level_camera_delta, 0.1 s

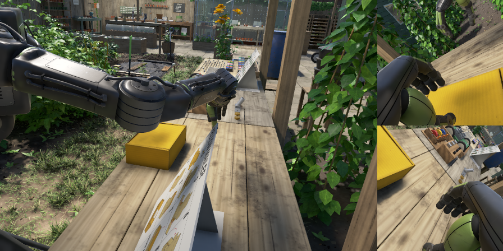R 102 349 902, 12 97 19, -8 -18 98, 58, tips 15 10 124, 21 83 125, 4 84 125, -12 84 122, -27 85 109. L -132 364 969, 43 90 5, -89 43 -12, 46, tips 15 -16 124, 21 -77 125, 4 -77 125, -12 -77 121, -28 -80 109. Base. Camera 514, 2 37 93, 100 -5 0

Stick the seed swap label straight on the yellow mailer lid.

R500500501500500500499t500501500m500500500r500500500l500500500 L500500501500500500499t500500500i500500500m500501501r500500500l500500500 B501489511
